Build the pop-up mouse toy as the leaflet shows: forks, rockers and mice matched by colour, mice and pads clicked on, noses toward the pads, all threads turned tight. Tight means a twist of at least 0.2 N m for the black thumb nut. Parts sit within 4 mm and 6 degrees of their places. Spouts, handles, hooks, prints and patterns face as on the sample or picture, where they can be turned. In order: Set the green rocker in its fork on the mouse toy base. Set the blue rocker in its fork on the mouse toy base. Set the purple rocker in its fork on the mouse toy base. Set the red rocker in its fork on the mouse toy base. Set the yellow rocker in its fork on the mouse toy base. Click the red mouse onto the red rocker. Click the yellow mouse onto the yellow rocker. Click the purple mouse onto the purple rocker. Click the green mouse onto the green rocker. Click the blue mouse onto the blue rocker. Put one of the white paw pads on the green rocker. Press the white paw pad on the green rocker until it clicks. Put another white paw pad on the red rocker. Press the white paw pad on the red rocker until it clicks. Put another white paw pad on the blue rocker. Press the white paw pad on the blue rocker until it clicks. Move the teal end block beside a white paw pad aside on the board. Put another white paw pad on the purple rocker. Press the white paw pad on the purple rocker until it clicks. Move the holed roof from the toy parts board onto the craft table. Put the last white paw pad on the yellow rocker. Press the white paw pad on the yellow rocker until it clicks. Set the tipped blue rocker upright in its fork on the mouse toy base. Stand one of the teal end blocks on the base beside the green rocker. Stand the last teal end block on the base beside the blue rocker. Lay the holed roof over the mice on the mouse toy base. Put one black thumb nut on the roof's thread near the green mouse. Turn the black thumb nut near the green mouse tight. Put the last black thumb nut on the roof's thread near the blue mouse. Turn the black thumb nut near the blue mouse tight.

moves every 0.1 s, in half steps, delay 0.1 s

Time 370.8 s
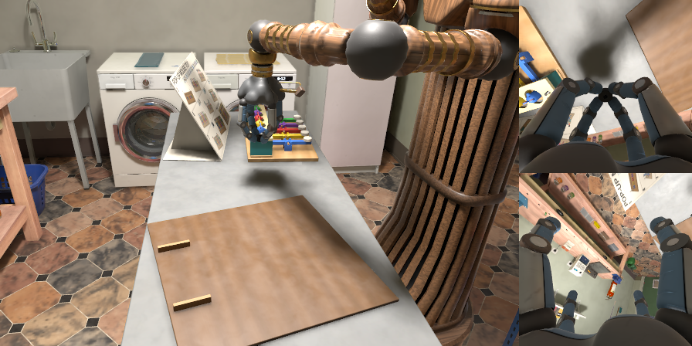C528 R447497567445582483525497403195t500390679i609500679m500609679r391500679e563491532 L500611530500600499553499415022t500521677i521500676m500479676r479500676e552531437

L507490623502470499500e449500593
L507492609501474502500e459498586
L506492592501480502500e468504573
L505496571503484501500e476506558
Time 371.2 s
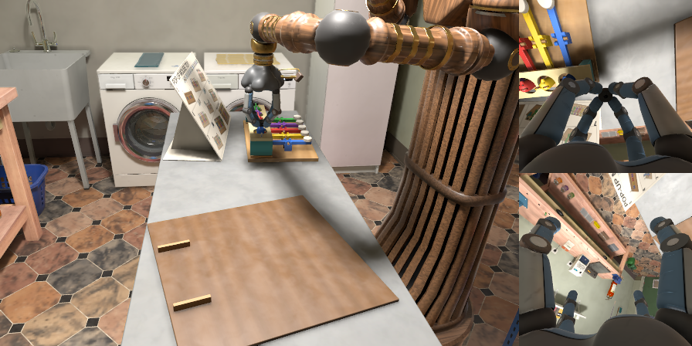C528 R447497567445582483525497403195t500390679i609500679m500609679r391500679e563491532 L502610555500600499570499428022t500521677i521500676m500479676r479500676e540530457

L505504553503488501500e483508543
L503518534501492502500e489516527
L502526519e493520514
L503518507502498499500e497516504
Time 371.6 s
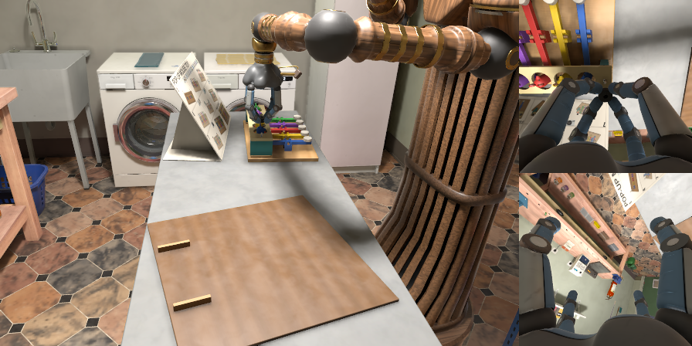C528 R447497567445582483525497403195t500390679i609500679m500609679r391500679e563491532 L502612566500600499576500435022t500521677i521500676m500479676r479500676e536531468

L503504501
hold
hold
hold
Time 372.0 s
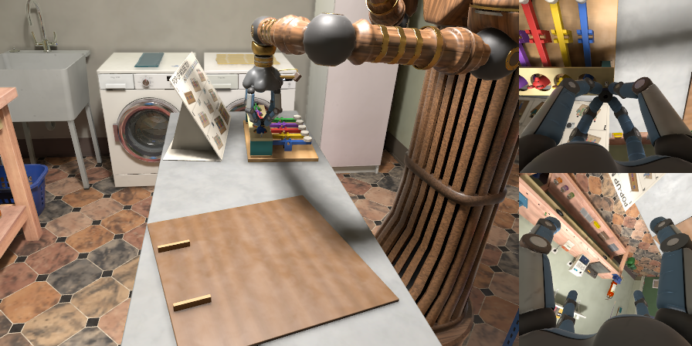C528 R447497567445582483525497403195t500390679i609500679m500609679r391500679e563491532 L502614566500600500576500435022t500521677i521500676m500479676r479500676e536532469

hold
L502500499
hold
L502498499
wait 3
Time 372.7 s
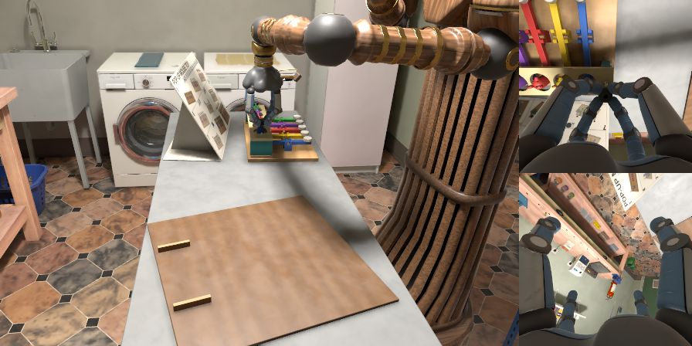C528 R447497567445582483525497403195t500390679i609500679m500609679r391500679e563491532 L502614566500600500576500435022t500521677i521500676m500479676r479500676e536532468

L502514499
L501528497
L501534497
L500532500
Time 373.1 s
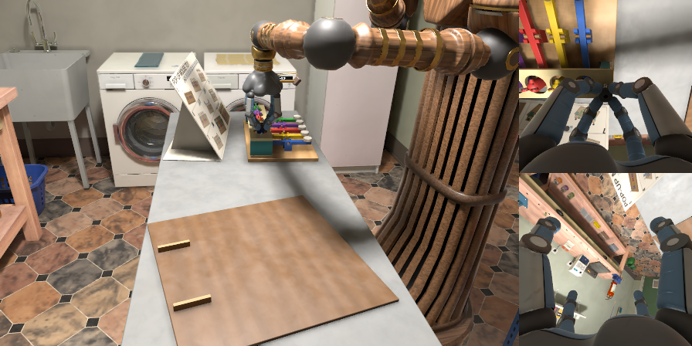C528 R447497567445582483525497403195t500390679i609500679m500609679r391500679e563491532 L502618565500600500576500435022t500521677i521500676m500479676r479500676e536534468

L501526502
L503518501e499504503
Li488501494m500511494r513500493e499504503
L503514501
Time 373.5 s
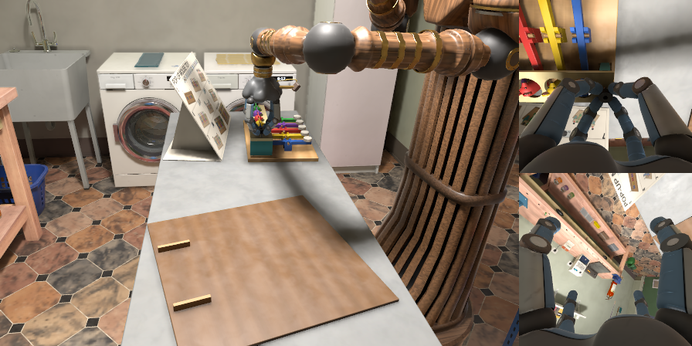C528 R447496567445582483525497403195t500390679i609500679m500609679r391500679e563491532 L502622565500600500576500435022t500521677i520500676m499479676r479500677e536536468

hold
hold
L503506501
L504498503
